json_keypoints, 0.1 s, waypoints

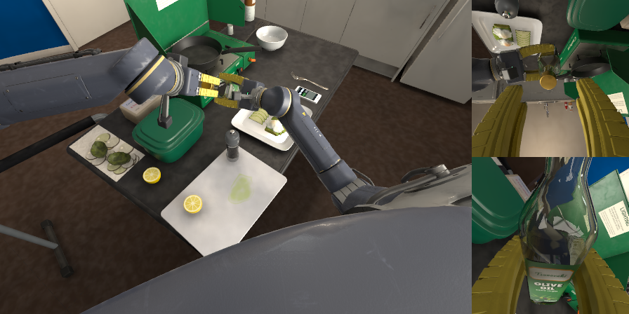R 691 -236 197, 82 52 -23, 50 -45 74, 59. L 571 -134 338, 55 -50 -67, 66 75 -2, 72. Camera 85 -28 732, 50 -22 -84, -40 -92 0
{"right": {"points": [592.8, -298.7, 224.3, 671.6, -218.0, 167.2, 711.0, -254.0, 226.0]}, "left": {"points": [504.8, -73.8, 418.2, 601.1, -99.6, 337.1, 540.1, -168.6, 338.9]}}

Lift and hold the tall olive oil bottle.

{"right": {"points": [592.9, -299.3, 225.0, 674.0, -220.4, 171.8, 708.7, -252.3, 223.7]}, "left": {"points": [507.1, -76.1, 415.5, 602.7, -102.2, 333.7, 542.4, -171.1, 336.6]}}
